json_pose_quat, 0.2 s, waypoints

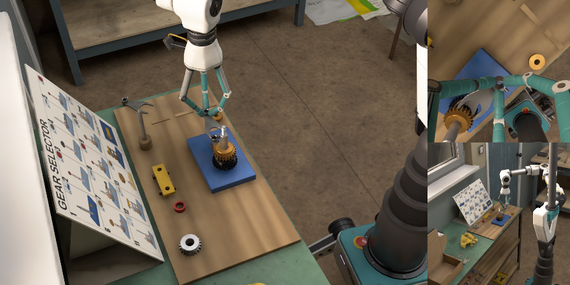R 528 -182 113, 1 0 -100, -93 -36 -1, 11, tips 0 -11 198, 11 7 198, -10 6 198. Base. Camera 675 654 911, -13 -67 -73, -97 23 -4
{"arm": {"position": [0.528, -0.182, 0.113], "rotation": [0.003, -0.825, 0.565, -0.002], "gripper": 0.011, "thumb": [0.000, -0.011, 0.198], "index": [0.011, 0.007, 0.198], "middle": [-0.010, 0.006, 0.198]}, "base": [0.000, 0.000, 0.000]}

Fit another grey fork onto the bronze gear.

{"arm": {"position": [0.528, -0.178, 0.111], "rotation": [0.005, -0.828, 0.561, 0.003], "gripper": 0.009, "thumb": [0.000, 0.005, 0.192], "index": [-0.011, -0.007, 0.188], "middle": [0.013, -0.006, 0.188]}}
